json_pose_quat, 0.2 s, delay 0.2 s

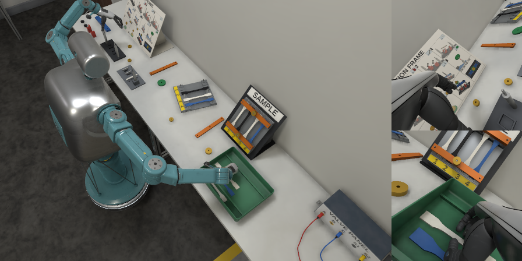R 431 -651 0, -7 18 -98, 100 1 -7, 9, tips 18 30 106, 18 64 107, 6 43 74. L 428 503 172, 0 0 -100, -94 33 0, 96, tips 15 12 123, 21 -106 124, 4 -106 125. Base. Camera -35 -1043 1281, 32 45 -83, 81 -59 0
{"right": {"position": [0.431, -0.651, 0.000], "rotation": [0.089, -0.702, -0.706, -0.040], "gripper": 0.009, "thumb": [0.018, 0.030, 0.106], "index": [0.018, 0.064, 0.107], "middle": [0.006, 0.043, 0.074]}, "left": {"position": [0.428, 0.503, 0.172], "rotation": [0.001, -0.577, 0.817, 0.000], "gripper": 0.096, "thumb": [0.015, 0.012, 0.123], "index": [0.021, -0.106, 0.124], "middle": [0.004, -0.106, 0.125]}, "base": [0.000, 0.000, 0.000]}

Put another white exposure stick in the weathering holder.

{"right": {"rotation": [0.090, -0.702, -0.706, -0.039], "gripper": 0.002, "thumb": [0.018, 0.035, 0.106], "index": [0.018, 0.058, 0.107]}}
